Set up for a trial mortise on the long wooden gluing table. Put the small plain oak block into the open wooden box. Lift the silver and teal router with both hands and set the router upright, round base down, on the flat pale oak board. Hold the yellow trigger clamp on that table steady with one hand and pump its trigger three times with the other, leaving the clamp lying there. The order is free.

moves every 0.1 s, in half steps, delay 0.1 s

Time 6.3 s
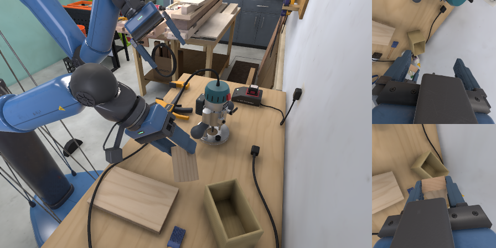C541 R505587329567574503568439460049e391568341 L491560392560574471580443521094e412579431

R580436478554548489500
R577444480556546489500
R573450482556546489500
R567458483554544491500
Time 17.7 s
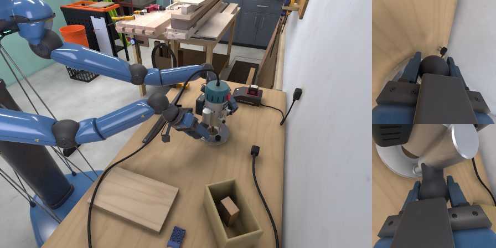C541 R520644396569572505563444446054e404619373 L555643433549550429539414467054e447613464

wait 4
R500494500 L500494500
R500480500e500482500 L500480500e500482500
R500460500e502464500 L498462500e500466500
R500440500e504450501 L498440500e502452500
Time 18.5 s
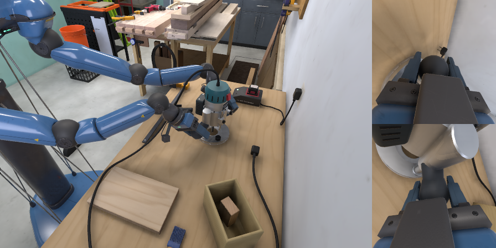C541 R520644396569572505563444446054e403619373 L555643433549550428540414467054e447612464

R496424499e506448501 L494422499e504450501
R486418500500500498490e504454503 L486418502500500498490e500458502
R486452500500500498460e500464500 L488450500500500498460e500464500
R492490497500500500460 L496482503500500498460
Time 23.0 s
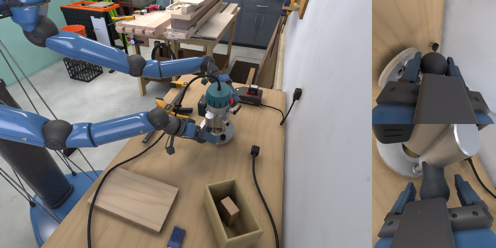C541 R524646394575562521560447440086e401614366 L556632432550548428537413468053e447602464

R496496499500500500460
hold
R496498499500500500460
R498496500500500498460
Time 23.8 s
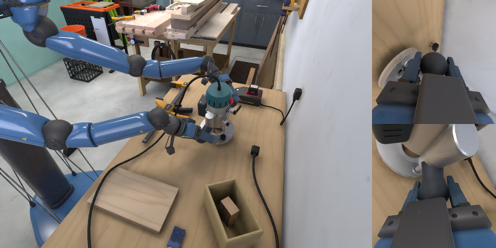C541 R524646393575562521560447440055e401613366 L556632432550548428537413468053e447602464

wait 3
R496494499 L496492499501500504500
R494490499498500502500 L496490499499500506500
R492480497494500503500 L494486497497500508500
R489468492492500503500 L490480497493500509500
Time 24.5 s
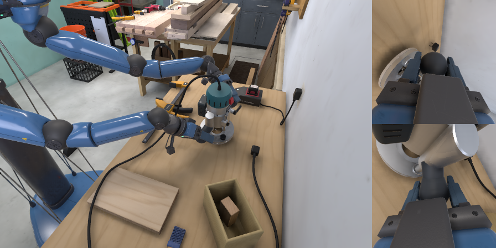C541 R524646393575563521561448440055e401613366 L556632432549548427537413468053e447601464

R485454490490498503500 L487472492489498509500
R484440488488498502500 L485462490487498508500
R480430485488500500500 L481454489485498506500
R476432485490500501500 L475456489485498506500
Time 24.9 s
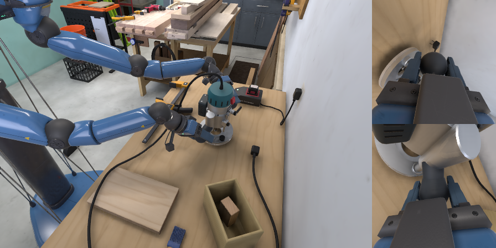C541 R523643391571569516564447444054e402612367 L555633431546548425543414472053e447601464

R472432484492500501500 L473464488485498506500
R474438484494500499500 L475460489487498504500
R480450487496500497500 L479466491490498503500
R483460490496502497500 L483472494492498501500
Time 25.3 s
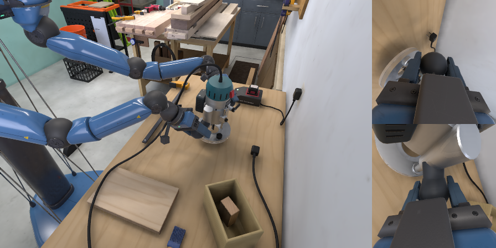C541 R519634388568572511566445449054e402612367 L552628428544543421546414478053e445605463

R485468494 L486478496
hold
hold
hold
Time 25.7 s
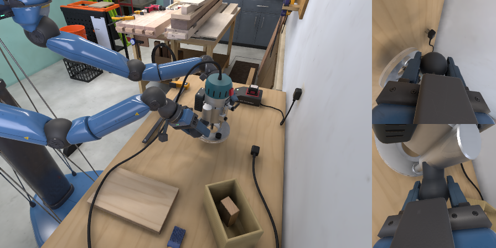C541 R518632386568573509566444450054e402612367 L551627426543542420547414480053e444606463

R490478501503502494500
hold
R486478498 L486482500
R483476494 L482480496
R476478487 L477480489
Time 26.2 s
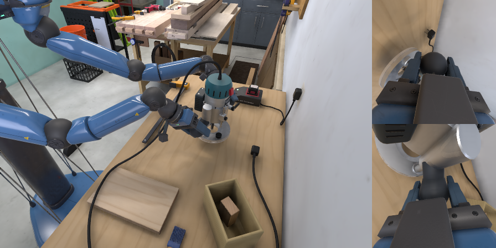C541 R518632386568573509566444450054e402612367 L551627426544541420546414481053e444607463

R466478479 L468482482496498501500
R458480470 L457484472
R451478461 L451480463
R442480454501504494500 L443480456496498499500
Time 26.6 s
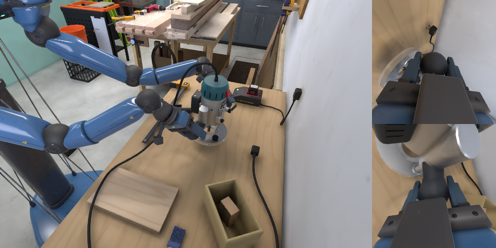C541 R514632382568573509566444450054e399617364 L546628422544541420547414481053e440614461

R438480449 L438480451
R437480445 L436480451
R435480443501504496500 L434480449496500499500
R431482442499504496500 L433482446494500499500
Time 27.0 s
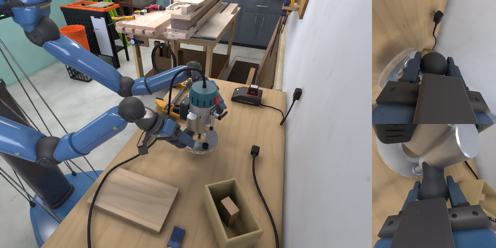C541 R503631371569572509566443450054e391626359 L535628411545541420547413482053e431625455

R431482442 L431482446
R431482442 L431480446
R429482440 L431480444
R429484440 L431482444496502499500
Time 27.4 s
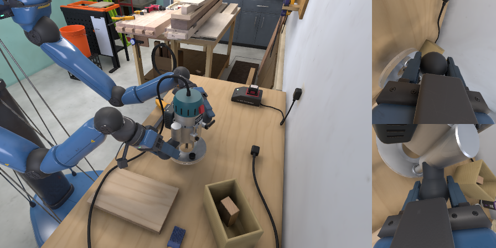C541 R490631359569572508565442451054e383634353 L523628399545540420546413483053e421634450

R431486440498504498500 L431482446
R431486440 L431484446
R431486440 L431484446496500499500
R431486440 L433482446
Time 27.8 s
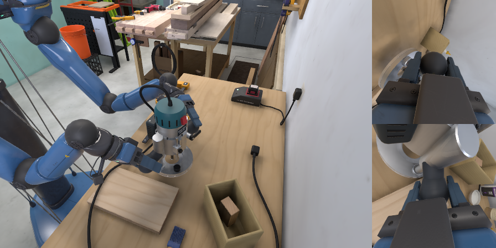C541 R477631346570571508565442451054e374640348 L510628385545539420546413484053e412640445

R431486440 L433482446
R431488440 L433482446
R431488440 L433484446
R433488443 L434484449
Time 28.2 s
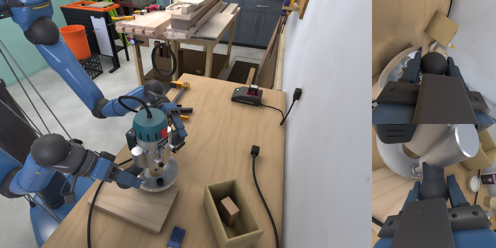C541 R464631332570571508565442452054e366644342 L497628372545539420546413484053e403644441

R435490445 L434486451
R442496452 L441490458
R451502461 L452496467
R463508473 L464504479
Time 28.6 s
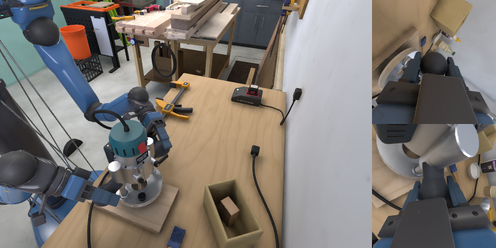C541 R452632320570571509565442452054e359646338 L485629360545539420546413484053e396647438

R474510484 L475508489
R483510494 L484508498
R488508500 L489504505
R492504501 L493500507
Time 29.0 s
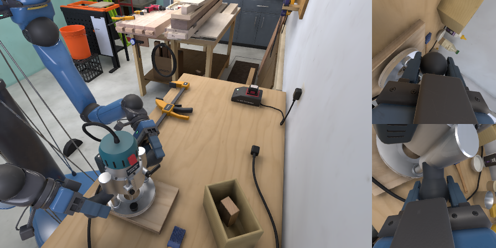C541 R448636316570571508565442451054e354648339 L480633356545539419546413484053e392648438

R492500501 L493496507
L493494507
R492496501 L493494507
R494494501500504502500
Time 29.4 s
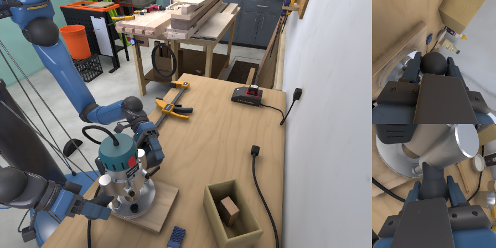C541 R448638316571570508564441451054e352649340 L480635356545538419545412484053e391648439

hold
hold
R494486503502502498500 L495488505500500500500
hold
hold
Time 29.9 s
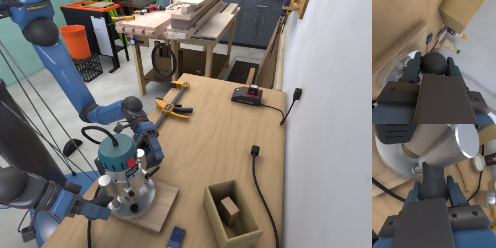C541 R447638316571570508564441451054e351649340 L480635356545538419545412483053e391648439

hold
R492486503 L493488505
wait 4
R494494503500500500532 L494494503500500500533
hold
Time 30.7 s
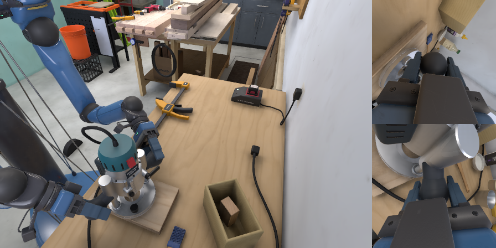C541 R447638316571570508564441451054e351649340 L480635356545538419545412483053e391648439

L494494503
hold
hold
hold
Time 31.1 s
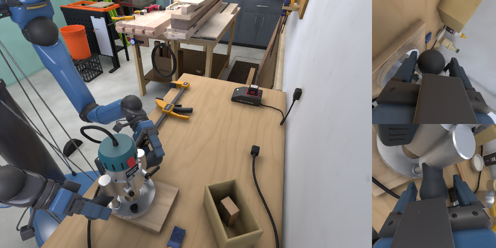C541 R447637316571570507563440451086e352649340 L479633356545538419544412484078e391648438

R502504500
L502504500500500500500
R500500500 L500502500
hold
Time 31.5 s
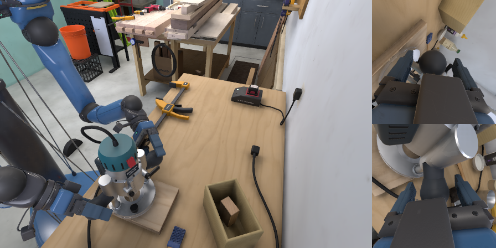C541 R447638316571570508564441451086e352649340 L479634356545538419545412483086e391648438

hold
hold
R496498499498500502500 L503502508498498502500
R492496499497500504500 L508502517
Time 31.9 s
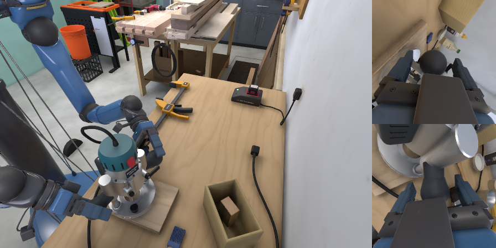C541 R447638316571570507564441451086e351649340 L479634356545538419545412483086e391648438

R484484500 L514494530
R476474499 L520488543498500500500
R470468498 L526484550
R470466498 L525482552
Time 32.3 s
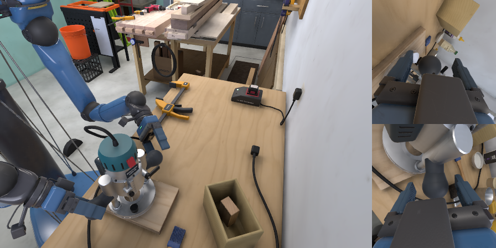C541 R442634316570571507565441451086e352649339 L483633364544538419546413485086e392648440

R474472497 L520484543
R482482498 L516488530
R490490501 L508494515
hold
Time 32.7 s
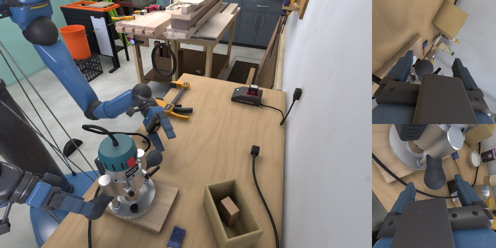C541 R438629315570571507565441451086e352648338 L487630372545537419546412485086e395648443

hold
L500498500
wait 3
L500498500
hold
hold
L500498500
R500494500 L500492500
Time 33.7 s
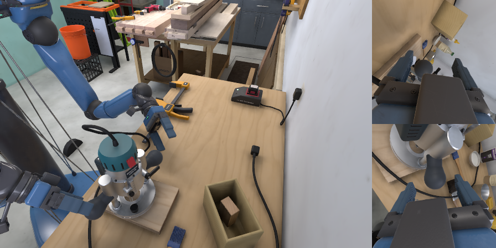C541 R437629315570571507565441451086e352648337 L487630372545537419546412485086e395648443

R500484500e500484500 L500484500e500484500
R500472500e498470502 L498472500e498472502
R500462500e498462502 L498462502e498462502
R498454500e502458498 L498456502e500460500
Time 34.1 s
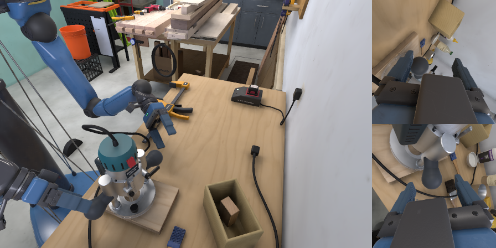C541 R438624315570571507565441451086e353645337 L487625372545537419546412485086e395644443

R498446500e509456495 L500446500e504456499
R500452500e504458497 L500450500e504458499
R500460500e500460500 L500460500e500460500
R500460500e500460502 L500462500e500460500
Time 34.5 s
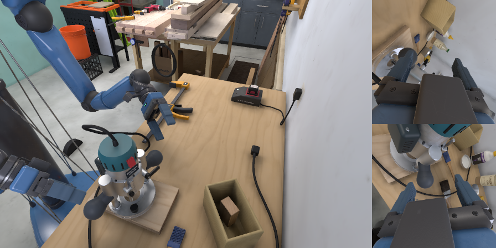C541 R437614315570571507565441451086e354636337 L487615372545537419546412485086e396635442

R500458500e500460500 L500458500e500460500
R500460500e498460502 L500460500e500460500
R500460500e498460502 L500460500e498460500
R500458500e500460500 L500458500e500458500
